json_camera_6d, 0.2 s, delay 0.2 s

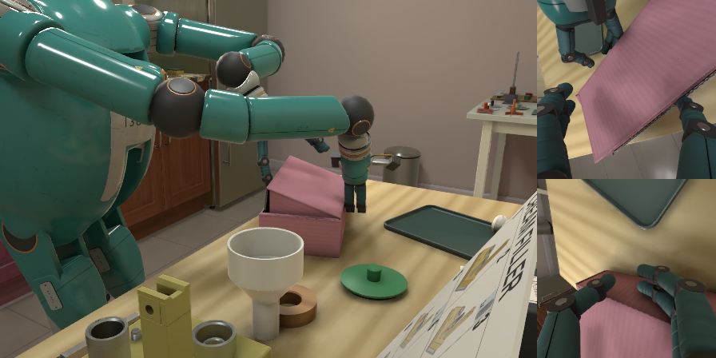R 188 37 1017, 17 63 76, -19 78 -60, 26, tips 0 -22 145, 12 21 146, -12 21 147. L 57 -30 1016, 55 82 14, -76 56 -31, 126, tips 0 72 147, 12 -73 147, -12 -73 147. Base. Camera 403, 0 -95 -30
{"right": {"position": [0.188, 0.037, 1.017], "rotation": [0.966, 0.040, -0.254, -0.190, 0.779, -0.598], "gripper": 0.026, "thumb": [0.000, -0.022, 0.145], "index": [0.012, 0.021, 0.146], "middle": [-0.012, 0.021, 0.147]}, "left": {"position": [0.057, -0.030, 1.016], "rotation": [0.336, -0.067, -0.939, -0.765, 0.562, -0.314], "gripper": 0.126, "thumb": [0.000, 0.072, 0.147], "index": [0.012, -0.073, 0.147], "middle": [-0.012, -0.073, 0.147]}, "base": [0.000, 0.000, 0.000]}

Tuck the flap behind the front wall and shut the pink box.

{"right": {"position": [0.187, 0.036, 1.015], "rotation": [0.964, 0.043, -0.261, -0.196, 0.777, -0.598], "gripper": 0.028, "thumb": [0.000, -0.023, 0.145], "index": [0.012, 0.022, 0.146], "middle": [-0.012, 0.022, 0.147]}, "left": {"position": [0.034, -0.030, 1.010], "rotation": [0.161, -0.035, -0.986, -0.862, 0.482, -0.157], "gripper": 0.114, "thumb": [0.000, 0.066, 0.147], "index": [0.012, -0.063, 0.148], "middle": [-0.012, -0.063, 0.148]}, "base": [0.000, 0.000, 0.000]}
